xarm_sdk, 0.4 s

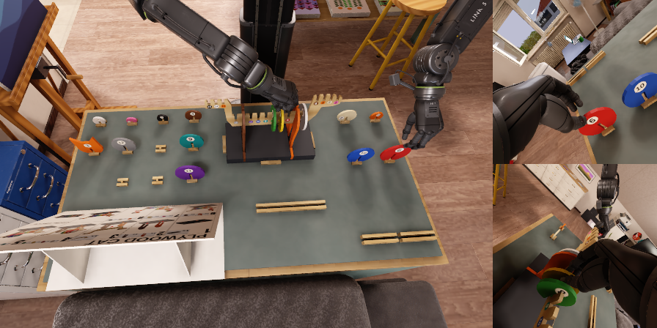R 488 21 175, 0 10 -99, -8 99 10, 2, tips 13 33 104, 19 47 105, 5 47 105, -8 36 47, -18 35 43. L 539 361 117, 12 1 -99, -99 -8 -12, 15, tips 13 -25 105, 20 -53 105, 6 -53 105, -8 -33 55, -18 -33 50. Base. Camera 931 -64 710, -46 0 -89, -3 100 1
right.set_servo_cartesian([487.9, 20.6, 174.9, 174.2, 0.2, -175.6])
right.set_gripper_position(16)
right.move_thumb(13.4, 32.6, 104.5)
right.move_index(19.2, 46.6, 105.3)
right.move_middle(5.5, 47.0, 104.6)
right.move_ring(-8.3, 35.8, 46.8)
right.move_little(-18.2, 35.0, 42.7)
left.set_servo_cartesian([538.5, 361.5, 117.4, -173.1, 0.1, -85.2])
left.set_gripper_position(157)
left.move_thumb(12.8, -25.2, 104.8)
left.move_index(20.2, -52.5, 105.1)
left.move_middle(5.6, -52.9, 105.4)
left.move_ring(-8.5, -33.5, 55.0)
left.move_little(-18.0, -33.0, 50.0)
base.move(0.0, 0.0, 0.0)

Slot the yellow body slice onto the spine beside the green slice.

right.set_servo_cartesian([488.0, 22.3, 175.3, 174.2, 0.2, -175.6])
right.set_gripper_position(55)
right.move_thumb(13.3, 31.4, 104.5)
right.move_index(19.4, 49.1, 105.3)
right.move_middle(5.4, 49.5, 104.7)
right.move_ring(-8.5, 35.5, 47.0)
right.move_little(-17.9, 35.0, 42.6)
left.set_servo_cartesian([539.3, 360.4, 96.5, -172.5, -0.3, -84.7])
left.set_gripper_position(35)
left.move_thumb(12.8, -31.2, 104.7)
left.move_index(20.2, -48.5, 105.1)
left.move_middle(5.6, -46.3, 105.5)
left.move_ring(-8.6, -33.4, 54.4)
left.move_little(-17.5, -33.0, 49.2)
base.move(-0.2, 0.1, 0.0)
